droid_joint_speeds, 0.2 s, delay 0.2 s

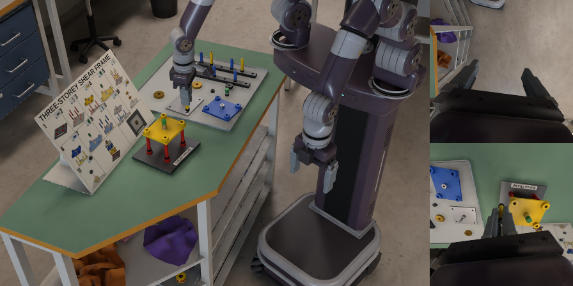R joints 25 12 53 84 -1 31 36, 386 -343 964, -1 0 -100, 87 49 -1, 11. L joints 4 30 9 103 0 38 -3, 462 213 1035, 0 0 -100, 0 100 0, 94. Torso joints 791. Base. Camera 1354 778 2031, -53 -55 -65, -70 71 -2

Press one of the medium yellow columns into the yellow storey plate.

[-0.25, 0.63, -0.39, -0.65, 0.00, 0.41, 0.25, 1.00, 0.00, -0.01, 0.00, 0.01, 0.00, 0.00, 0.00, 0.00, 0.000, 0.000, 0.000, 0.00]
